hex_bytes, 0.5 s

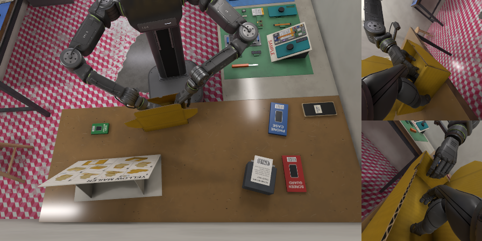R -232 1074 470, 1 98 -18, 100 -2 -5, 53, tips 10 6 105, 17 70 105, 3 73 105, -11 74 102, -23 76 91. L -92 1046 505, 8 94 -34, 99 -3 16, 29, tips 13 -23 104, 17 -65 106, 3 -63 105, -10 -61 103, -23 -65 92. Base. Camera 1089, -10 92 38, 99 11 0

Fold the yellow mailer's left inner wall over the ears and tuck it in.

80080080080080080051E80080080080080080080080080080080080080080080080381F8148788097D3B728037C58027FA7F18028008008007FF7F77F47FF841800800800800
